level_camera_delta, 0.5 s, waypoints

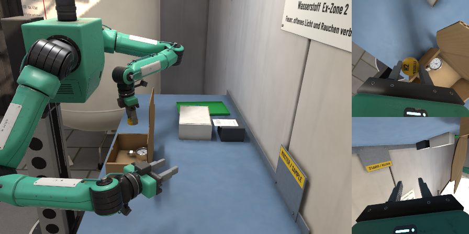R -15 470 706, 70 5 71, -72 0 70, 44. L -183 518 1148, 13 99 8, 50 0 -86, 46. Base. Camera 647, 1 40 92, 100 -2 0

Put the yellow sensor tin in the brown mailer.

R500500500 L495520364499501500497 B500500500
